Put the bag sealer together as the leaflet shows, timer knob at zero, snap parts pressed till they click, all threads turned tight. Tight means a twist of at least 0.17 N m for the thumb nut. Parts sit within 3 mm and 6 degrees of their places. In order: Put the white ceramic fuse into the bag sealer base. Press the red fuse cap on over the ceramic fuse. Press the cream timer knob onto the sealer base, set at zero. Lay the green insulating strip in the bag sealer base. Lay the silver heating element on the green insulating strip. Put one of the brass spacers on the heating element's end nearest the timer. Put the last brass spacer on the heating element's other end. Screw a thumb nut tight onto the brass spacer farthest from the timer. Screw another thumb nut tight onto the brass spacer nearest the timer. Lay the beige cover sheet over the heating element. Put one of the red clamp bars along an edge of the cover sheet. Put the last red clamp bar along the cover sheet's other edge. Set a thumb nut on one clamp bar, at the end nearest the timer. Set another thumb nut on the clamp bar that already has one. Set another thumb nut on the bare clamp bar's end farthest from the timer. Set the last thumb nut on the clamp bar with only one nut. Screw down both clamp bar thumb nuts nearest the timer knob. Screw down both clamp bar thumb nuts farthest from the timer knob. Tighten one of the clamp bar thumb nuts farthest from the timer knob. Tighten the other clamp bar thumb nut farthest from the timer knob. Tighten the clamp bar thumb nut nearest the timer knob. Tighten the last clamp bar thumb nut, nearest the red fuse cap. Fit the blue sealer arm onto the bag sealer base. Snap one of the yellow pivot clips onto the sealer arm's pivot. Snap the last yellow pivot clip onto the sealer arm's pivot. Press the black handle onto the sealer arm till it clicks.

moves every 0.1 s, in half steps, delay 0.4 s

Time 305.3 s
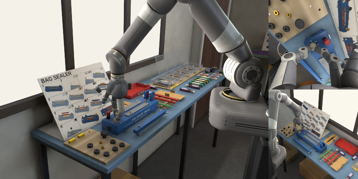C520 R485628518498600505461495592008t500482676i530625657m500514678r470621660e548488484

R500516500t500504498i500499501m500492497r500503497
R501518502t500514493i500494505m500474488r500500499
R499522503500500500500t500524486i500493506m500459476r500497503
R501524502t500528484i500492506m500454471r500494505
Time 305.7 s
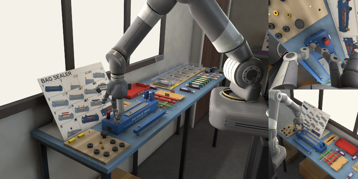C520 R485628518498600505461495592005t500488676i530625657m500516679r470621660e547488484

R501526502i500492506r500494505
Ri500492506r500493505
Ri500492505r500494504
Ri500492505r500496503
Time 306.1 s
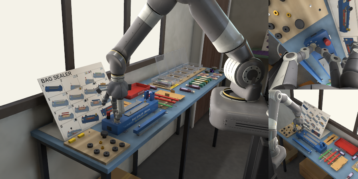C520 R485629518498600505461495592005t500488675i530619661m500516678r470617663e547488484

Ri500492505r500495503
Ri500492505
R501518502i500492505r500498501
R501510502i500493504r500497501
